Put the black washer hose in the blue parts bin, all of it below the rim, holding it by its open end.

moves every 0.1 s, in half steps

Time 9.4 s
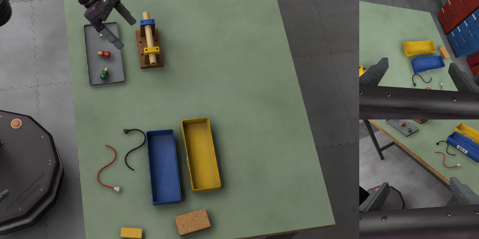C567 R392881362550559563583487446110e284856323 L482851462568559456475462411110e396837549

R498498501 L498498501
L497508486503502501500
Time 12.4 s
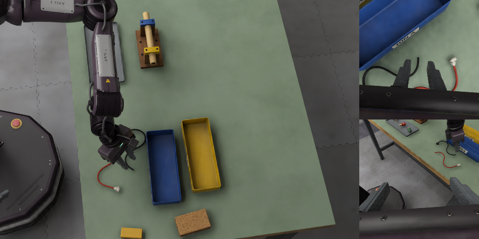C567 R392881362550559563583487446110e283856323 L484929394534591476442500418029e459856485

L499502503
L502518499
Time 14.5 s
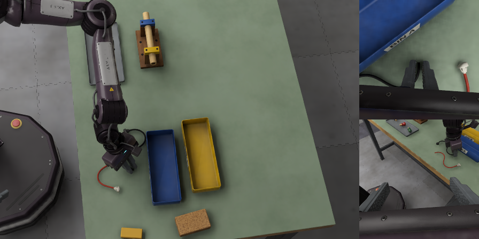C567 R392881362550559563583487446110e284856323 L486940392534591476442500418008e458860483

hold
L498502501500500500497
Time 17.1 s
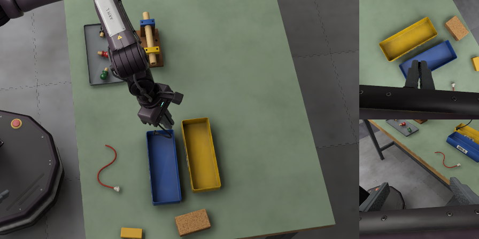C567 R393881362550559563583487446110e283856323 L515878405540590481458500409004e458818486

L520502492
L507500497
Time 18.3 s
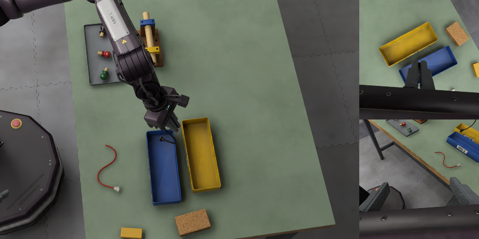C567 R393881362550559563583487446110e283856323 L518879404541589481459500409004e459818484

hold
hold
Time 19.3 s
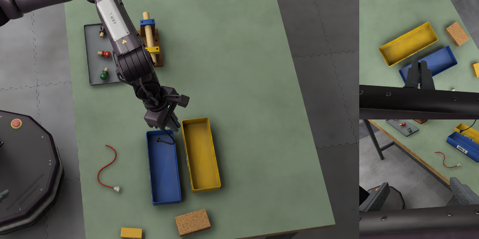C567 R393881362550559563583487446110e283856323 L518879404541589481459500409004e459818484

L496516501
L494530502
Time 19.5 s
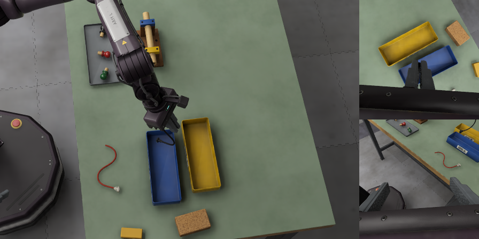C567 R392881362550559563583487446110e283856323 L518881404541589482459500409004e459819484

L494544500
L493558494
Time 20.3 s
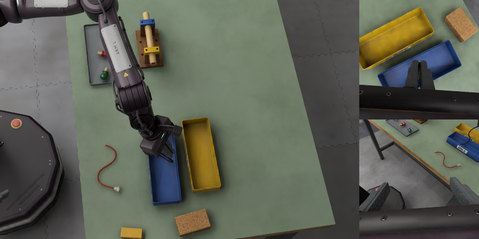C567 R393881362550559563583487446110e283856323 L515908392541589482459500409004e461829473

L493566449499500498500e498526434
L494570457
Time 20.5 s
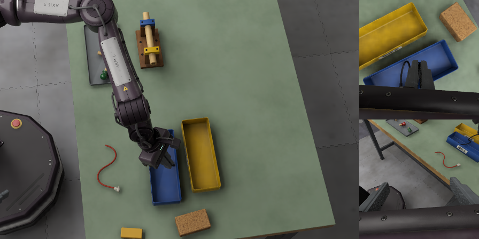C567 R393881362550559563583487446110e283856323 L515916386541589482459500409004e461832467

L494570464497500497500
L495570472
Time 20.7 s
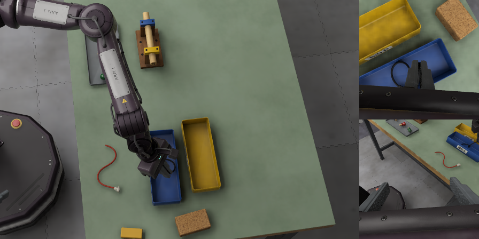C567 R392881362550559563583487446110e283856323 L514924382542589481459500409004e461836461

L496564480
L497552488
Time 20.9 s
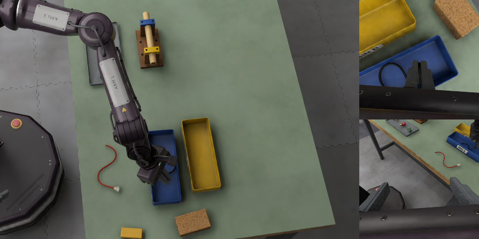C567 R392881362550559563583487446110e283856323 L514931379542589481459500409004e460840458

L498540494
L497526499
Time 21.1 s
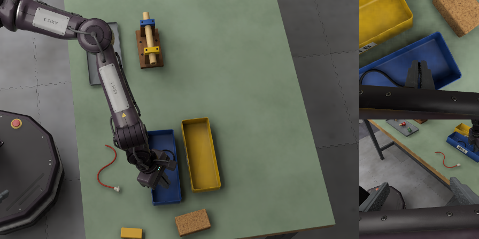C567 R392881362550559563583487446110e283856323 L514936378543588481459500409004e459843456

L496514501
L497506503
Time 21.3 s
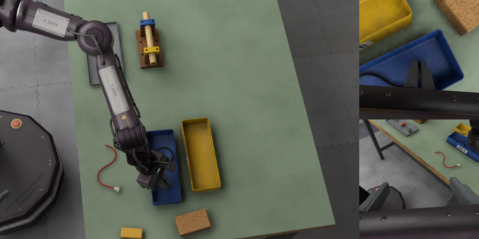C567 R392881362550559563583487446110e283856323 L514938378543588481459500409004e459844455

hold
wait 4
L501496502
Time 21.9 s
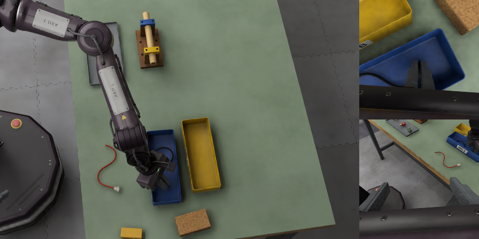C567 R392881362550559563583487446110e283856323 L514938378543588481459500409004e459844455

hold
L499498503
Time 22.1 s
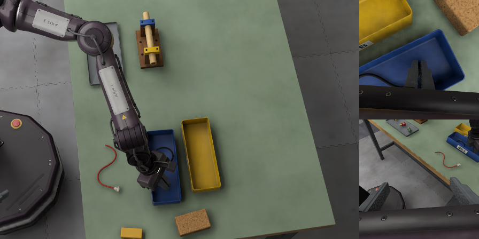C567 R392881362550559563583487446110e283856323 L514938378543588481459500409004e459844455

hold
hold
L499498503500500500510
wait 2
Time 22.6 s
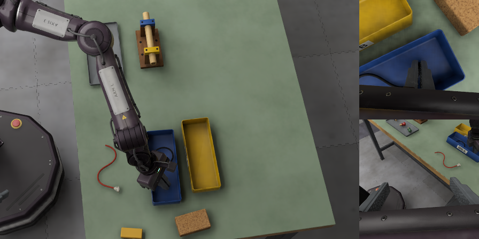C567 R392881362550559563583487446110e283856323 L514938378543588481459500409004e459844455

hold
hold
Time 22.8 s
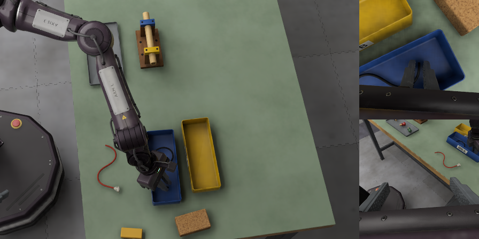C567 R392881362550559563583487446110e283856323 L514938378543588481459500409014e459844455

hold
L499496503
L497478503
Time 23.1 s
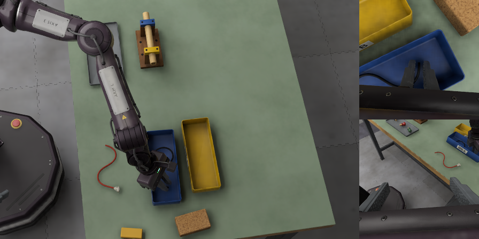C567 R392881362550559563583487446110e283856323 L514938378542588481459500409014e459844455

L497458503
L495434504
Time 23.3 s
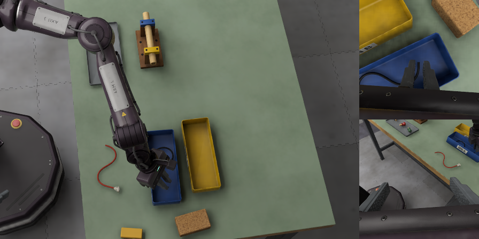C567 R393881362550559563583487446110e283856323 L514932378543588481459500409014e460842457

L490416508500500500540
L479404513500500500540
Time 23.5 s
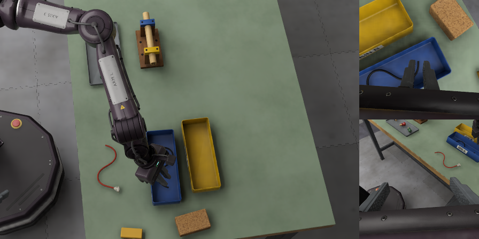C567 R392881362550559563583487446110e283856323 L512922379543588480459500409014e460837459

L468406517500500500540e503450525
L462424519502500499540
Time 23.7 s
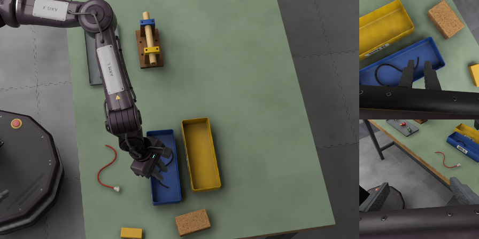C567 R392881362550559563583487446110e283856323 L509912381543588480459500409025e461832463

L464448518503500501540
L477474511501500502540
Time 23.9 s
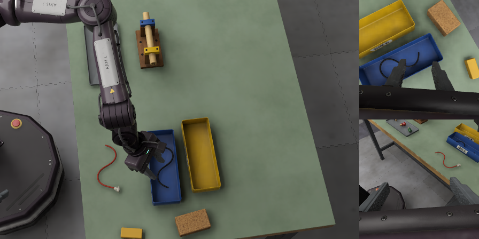C567 R392881362550559563583487446110e283856323 L505907382543588481459500409053e461829466

L491492506500500500540
L501498502500500500540
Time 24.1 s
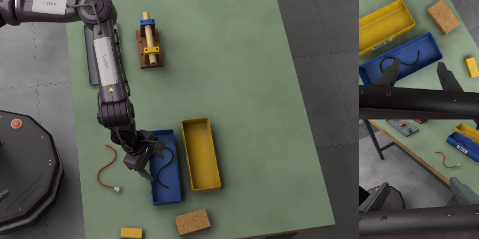C567 R392881362550559563583487446110e283856323 L505907383543588481459500409073e461828467

L501498502500500500540
L498498501500500500529
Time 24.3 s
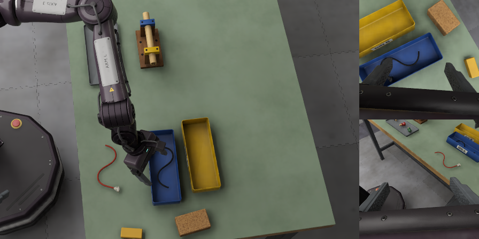C567 R393881362550559563583487446110e283856323 L505907383543588481459500409102e461828467

hold
hold
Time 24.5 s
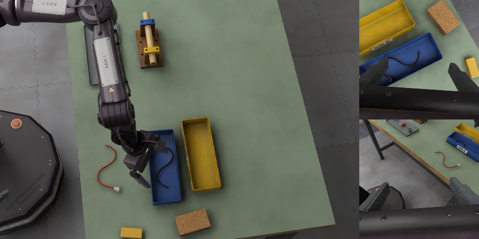C567 R392881362550559563583487446110e283856323 L505907382543588481459500409110e461828467

hold
hold
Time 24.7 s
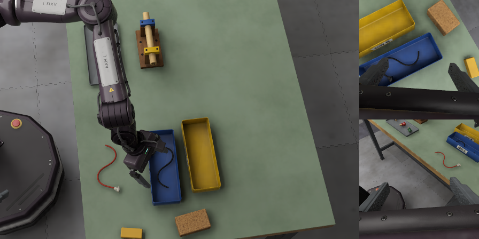C567 R392881362550559563583487446110e283856323 L505907382543588481459500409110e461828467

hold
hold
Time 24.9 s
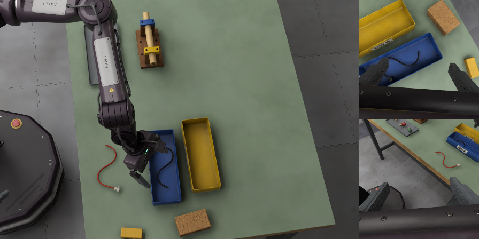C567 R392881362550559563583487446110e283856323 L505907382543588481459500409110e461828467

hold
hold
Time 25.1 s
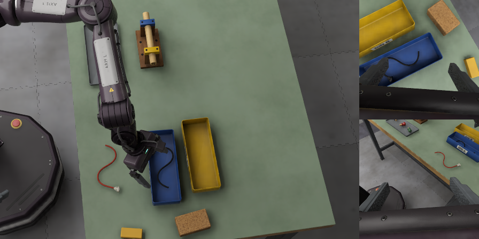C567 R392881362550559563583487446110e283856323 L505907382543588481459500409110e461828467

done
